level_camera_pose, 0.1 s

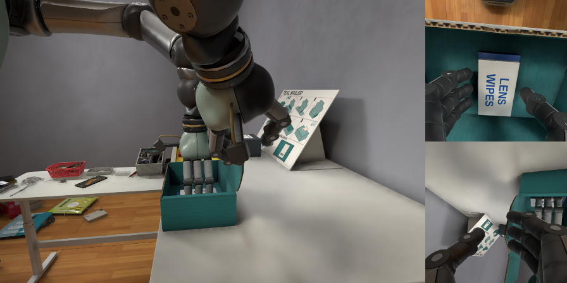R 58 80 353, 30 69 66, -95 28 14, 30, tips 0 -25 145, 23 23 147, 0 23 147, -23 23 147. L -39 237 528, 0 100 0, -12 0 99, 64, tips 0 42 145, 23 -41 147, 0 -40 147, -23 -40 147. Base. Camera 269, 0 22 98, 100 1 0
R515520338530569566405528514030t500500500i500500500m500500500r500500500 L490559382500600500488500599064t500500500i500500500m500500500r500500500 B500500500

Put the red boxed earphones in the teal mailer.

L490549383500600500487500599064
